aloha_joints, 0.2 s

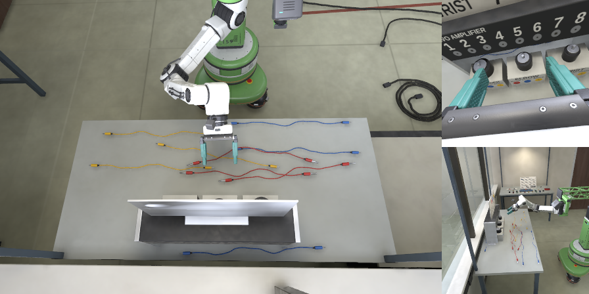R joints 46 74 -49 96 -137 81 30, 999 -52 284, 84 2 -54, 0 -100 -4, 94. Torso joints 301. Base. Camera 1330 -15 1181, -39 -3 -92, 1 100 -4
[0.800, 1.288, -0.854, 1.671, -2.389, 1.406, 0.517, 1.00, 0.301, 0.000, 0.000, 0.000]

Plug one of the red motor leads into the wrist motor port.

[0.808, 1.304, -0.869, 1.677, -2.393, 1.444, 0.516, 1.00, 0.301, 0.000, 0.000, 0.000]
